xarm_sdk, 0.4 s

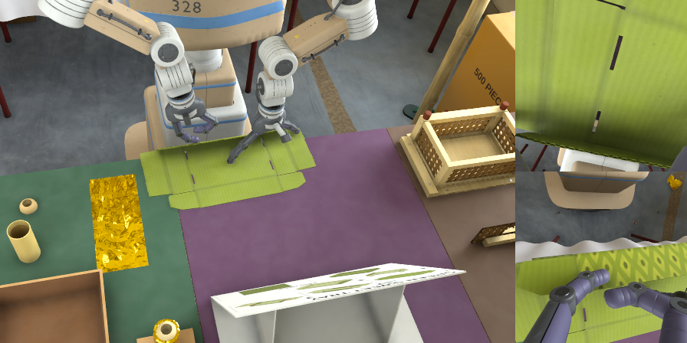R 364 -89 43, 0 21 -98, 4 98 21, 0, tips 0 2 145, 0 11 108. L 387 90 -5, 0 1 -100, 33 -95 -1, 126, tips 0 102 126, 0 -104 127. Base. Camera 1236 -271 1123, -55 23 -80, 25 96 11
right.set_servo_cartesian([363.7, -88.8, 43.2, 168.0, -0.7, 177.7])
right.set_gripper_position(0)
right.move_thumb(0.0, 1.8, 145.3)
right.move_index(0.0, 11.3, 108.0)
left.set_servo_cartesian([386.7, 89.8, -5.4, -179.7, -0.1, 19.0])
left.set_gripper_position(850)
left.move_thumb(0.0, 101.8, 126.0)
left.move_index(0.0, -103.7, 127.4)
base.move(0.0, 0.0, 0.0)

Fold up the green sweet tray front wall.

right.set_servo_cartesian([384.3, -94.8, 68.2, 168.2, 3.2, 194.2])
right.move_thumb(0.0, 2.4, 145.1)
right.move_index(0.0, 11.8, 108.6)
left.set_servo_cartesian([385.6, 90.7, -10.5, -179.3, -0.1, 18.6])
left.move_thumb(0.0, 100.8, 126.7)
left.move_index(0.0, -101.0, 129.4)
base.move(0.1, 0.0, 0.0)
